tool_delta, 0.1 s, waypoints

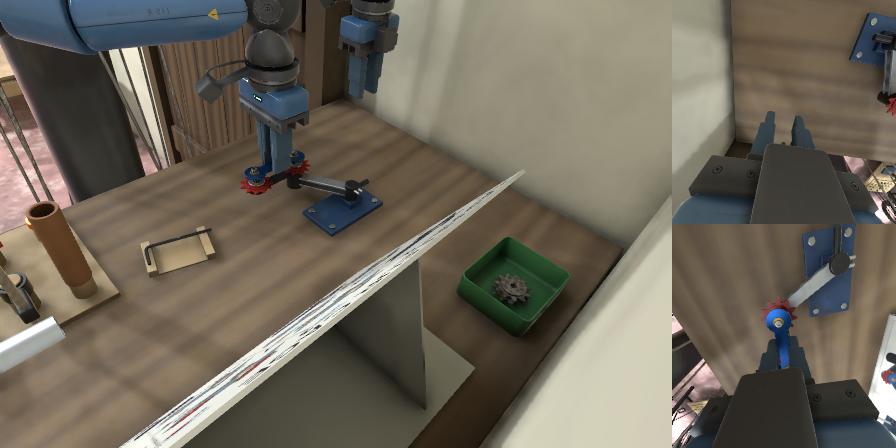R -68 372 540, 0 100 0, 69 0 -72, 17. L 72 339 736, 0 100 0, -73 0 -69, 26. Base. Camera 1276, 4 68 73, 100 -6 0

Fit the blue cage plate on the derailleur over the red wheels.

R500502503500500500483 L500501500 B500500500
